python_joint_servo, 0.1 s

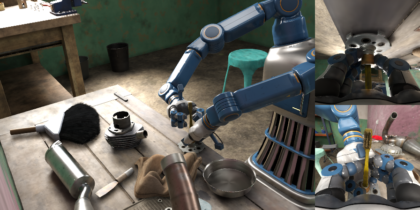R joints 29 96 38 43 35 63 -39, 647 -35 111, 28 96 0, 96 -28 0, 19, tips 0 -22 108, 15 20 110, -15 20 110. L joints 21 96 59 47 -53 49 -157, 646 -21 39, 13 -63 -76, 98 21 0, 16, tips 0 23 115, 16 -17 117, -15 -15 117. Torso joints 8. Camera 1212 746 649, -44 -78 -44, -85 53 -8
right.servo_j([0.509, 1.671, 0.657, 0.747, 0.618, 1.105, -0.682])
right.gripper.move(0.019)
right.move_thumb(0.000, -0.022, 0.108)
right.move_index(0.015, 0.020, 0.110)
right.move_middle(-0.015, 0.020, 0.110)
left.servo_j([0.361, 1.682, 1.024, 0.820, -0.922, 0.861, -2.733])
left.gripper.move(0.016)
left.move_thumb(0.000, 0.023, 0.115)
left.move_index(0.016, -0.017, 0.117)
left.move_middle(-0.015, -0.015, 0.117)
torso.move(0.008)

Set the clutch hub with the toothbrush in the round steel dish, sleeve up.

right.servo_j([0.512, 1.661, 0.659, 0.767, 0.620, 1.095, -0.686])
right.gripper.move(0.020)
left.servo_j([0.362, 1.682, 1.024, 0.823, -0.922, 0.859, -2.733])
left.gripper.move(0.001)
left.move_thumb(0.000, 0.012, 0.109)
left.move_index(0.010, -0.006, 0.111)
left.move_middle(-0.011, -0.009, 0.113)
